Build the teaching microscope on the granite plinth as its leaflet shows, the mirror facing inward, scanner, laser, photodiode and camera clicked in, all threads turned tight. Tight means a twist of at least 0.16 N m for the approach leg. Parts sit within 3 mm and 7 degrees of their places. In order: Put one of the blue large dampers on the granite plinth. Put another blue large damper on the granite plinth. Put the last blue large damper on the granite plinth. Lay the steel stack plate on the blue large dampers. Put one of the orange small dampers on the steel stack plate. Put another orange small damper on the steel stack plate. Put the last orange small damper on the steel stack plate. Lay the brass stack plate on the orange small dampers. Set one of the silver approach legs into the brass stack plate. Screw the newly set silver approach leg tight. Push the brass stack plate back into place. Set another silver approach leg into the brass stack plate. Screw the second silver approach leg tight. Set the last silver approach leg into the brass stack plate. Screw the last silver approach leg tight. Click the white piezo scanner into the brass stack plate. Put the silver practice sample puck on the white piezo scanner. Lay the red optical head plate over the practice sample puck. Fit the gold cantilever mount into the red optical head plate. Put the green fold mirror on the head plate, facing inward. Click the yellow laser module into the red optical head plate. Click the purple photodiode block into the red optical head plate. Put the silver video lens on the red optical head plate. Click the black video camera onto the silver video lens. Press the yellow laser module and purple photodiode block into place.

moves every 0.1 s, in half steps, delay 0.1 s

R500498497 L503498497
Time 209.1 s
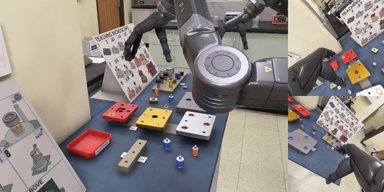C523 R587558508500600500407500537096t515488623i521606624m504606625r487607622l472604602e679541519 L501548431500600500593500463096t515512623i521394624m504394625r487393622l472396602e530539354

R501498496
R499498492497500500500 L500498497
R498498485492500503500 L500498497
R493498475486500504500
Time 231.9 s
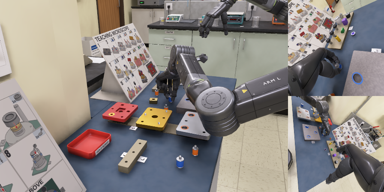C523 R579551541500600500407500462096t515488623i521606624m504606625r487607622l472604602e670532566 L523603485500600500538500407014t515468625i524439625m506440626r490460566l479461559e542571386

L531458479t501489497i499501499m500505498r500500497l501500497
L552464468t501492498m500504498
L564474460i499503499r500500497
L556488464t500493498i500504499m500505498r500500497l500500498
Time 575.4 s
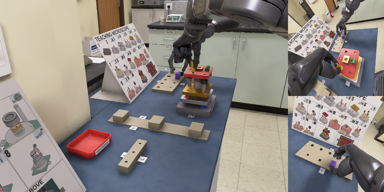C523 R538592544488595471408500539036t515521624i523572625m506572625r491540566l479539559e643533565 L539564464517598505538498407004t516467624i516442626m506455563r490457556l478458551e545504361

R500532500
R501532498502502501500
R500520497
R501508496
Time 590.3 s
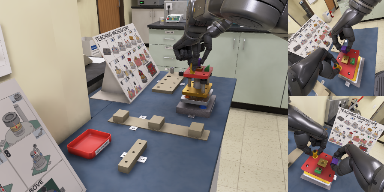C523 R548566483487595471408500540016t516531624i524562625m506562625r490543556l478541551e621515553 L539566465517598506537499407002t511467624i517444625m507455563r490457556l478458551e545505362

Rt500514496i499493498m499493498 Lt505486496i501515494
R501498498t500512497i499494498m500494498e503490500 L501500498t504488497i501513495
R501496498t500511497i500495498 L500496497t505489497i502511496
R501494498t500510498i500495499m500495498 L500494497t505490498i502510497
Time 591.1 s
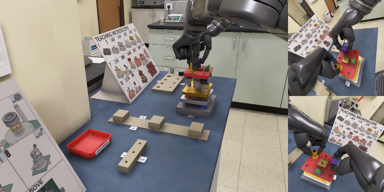C523 R548565483487595471408500540018t516529624i524562625m506562625r490543556l478541551e621514553 L539565464517598505537498407005t512469624i516443626m507454562r490457556l478458551e545504362

Lt502491498m500501501
R501496498t501508498r500500501 Lt502492498i501508497
R501494498m499496498 L501496498r500500501l500500501
R501492498 L501494498
Lm500500501
hold
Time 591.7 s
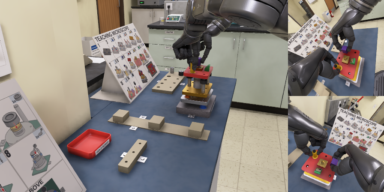C523 R548565483487595471408500540018t516529625i524562625m506562625r490543557l478541551e621513553 L539564464517598505537498407004t512469624i516443625m507455563r490457557l478458552e545504362

hold
R503504500 L501490498
R503508500 L501484498
R501506498 L501486498
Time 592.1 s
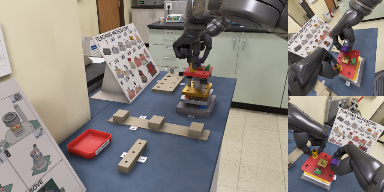C523 R548565483487595471409500540018t516529624i524562625m506562625r490543557l478541551e621514553 L539563464517598505537498407004t512469624i516443625m507455564r490457557l478458552e545504362

hold
Lt501492498l501500500
hold
hold
L497498497
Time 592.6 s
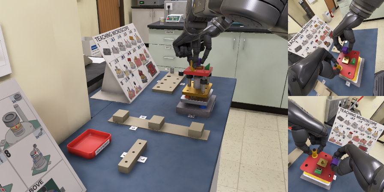C523 R548566483487595471409500540018t516529624i524562625m506562625r490543557l478541551e621514553 L539563465517598505537498407004t512468624i516443626m507455564r490457557l478458552e545504362

L495502496501500498500
Rt502508498l500500501 L495504496
L497504497
L500504497
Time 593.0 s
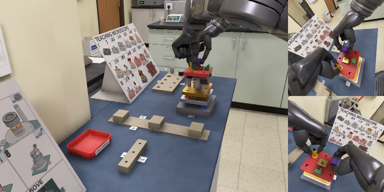C523 R548566483487595471408500540018t516530624i524563625m506562625r490543557l478541552e621514553 L539564464518598506537498407004t512469624i516443625m507455564r490457557l478458552e545505361

L500506497
hold
hold
hold
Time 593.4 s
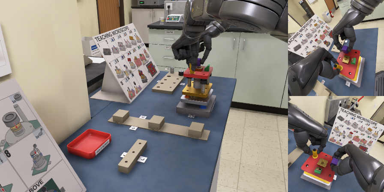C523 R548566483487595471408500540018t516530624i524563625m506563625r490543557l478541552e621514553 L538565464518598506537499407004t512469624i516443625m507455564r490457557l478458552e545506361

R503500500t502516495i499493498m500491496r500499501 L501500498t501484495i503516494m500500501r500501501l500501501
R503502500t504527490i498487496m500486494 L501502498t502473489i505526488
Rt504533486i497484495m499483492 L501504498t503466485i506532483
Ri497484494r500501499l501500499 L501504498m500500499r500499499l500499499
L501506498t505467485
R500502500r500501498 L500508497m500500498r500499498
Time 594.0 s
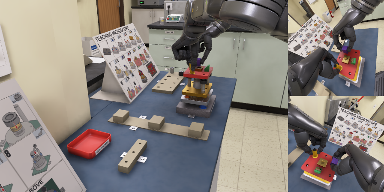C523 R548566483487595471408500540016t517531624i524562626m506562625r490542558l478541552e621514553 L538565464518598506538499407002t510467624i517444625m507455565r490458558l478459553e544506361

R500506500 L500514497
R500512500 L500518497
R502516501 L500522497e499500504
R502522501 L500526497
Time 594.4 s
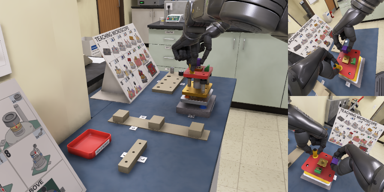C523 R548566483486595471408499540016t517531624i524562625m505562625r490543556l479541551e621515553 L539566464518598507538499407002t509467623i517444625m507455563r490457556l478458551e544506361

R500526500 L500528497t509468486
R500528500t502531487i497483494
L497528497
L497528497
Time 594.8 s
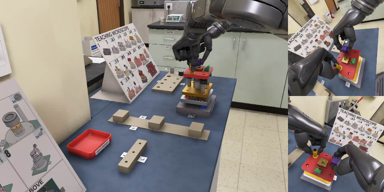C523 R548566483485594470408498540016t517532624i524562625m505562625r490543556l479541551e621515553 L539566464517598507538500407001t510467623i517444625m507455563r490457556l478458551e544505362

R500522500 L497522497
R500514500 L498516496
R500510500 L498514496
R500506500 L498510496
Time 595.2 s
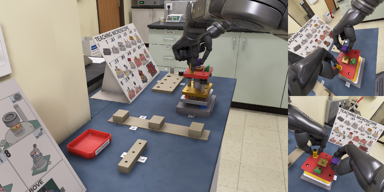C523 R548566483486594470408499540016t517532624i524562625m505562625r490543556l479541551e621515553 L539566465517598507538500407002t510467623i517444625m507455563r490457556l478458551e544505362

R500504500
hold
hold
Rt502525491i498486496m500487495l500501500 L500506497t508474490i504525488l500500499
R500502500t501519493i498489496m500489496 L500502497t507479493i503521491
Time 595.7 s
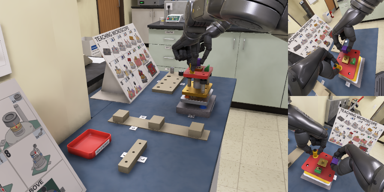C523 R548566483486595471408499540016t516531624i524562625m505562625r490543556l479541551e621515553 L539566464518598506538499407002t510467623i517444625m507455563r490457556l478458551e545505362

Rt501516495i499491497m500491497 Lt506483495i502517493
Rt500513496i499492497m500492497 Lt506486496i502515494
R503498500t500512497i499494498m500494498 L498500496t506487497i502513496l501500500
R503496500t500510497 L498498496t506489497i502511496m500499500
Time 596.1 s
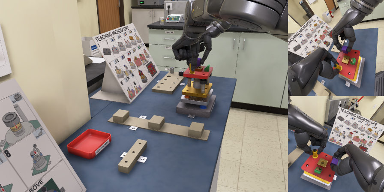C523 R548566483487595471408500540017t516530624i524562625m506562625r490543556l478542551e621515553 L539565465518598506537499407003t510468624i516444625m507455563r490457556l478458551e545505362

R501494498i499495499m500495498 L500494497t505489497i502510496
R501492498t500509498 Lt504490498i501510497
R503492500t500509498i500496499 L501494498i501509497
Rt501508498 L503494497t503491498
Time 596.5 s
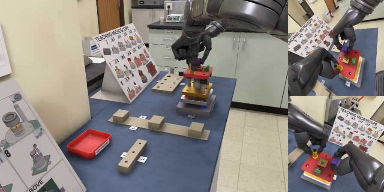C523 R548566483487595471408500540018t516529624i524562626m506562625r490543556l478542551e621514553 L538565464518598506537498407004t511468624i516443626m507455563r490457556l478458551e545505361

Rm500496499
Rl500499500 Ll500500501
Lt502491498i501508497m500501501
Ri499497499m500496498r500500501 L501498498r500500501
R503498500t501508498l501500501 L504500501
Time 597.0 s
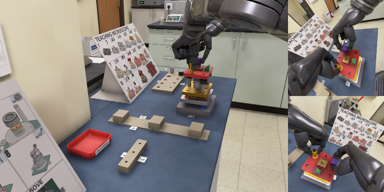C523 R548565483487595471408500540018t516529624i524562625m506562626r490543556l478542551e621514553 L539565464518598506537499407005t511469625i516443626m507455563r490457556l478458551e545505361

R503500500
R503502500 L507502501
L507502501
R503500500 L507502501
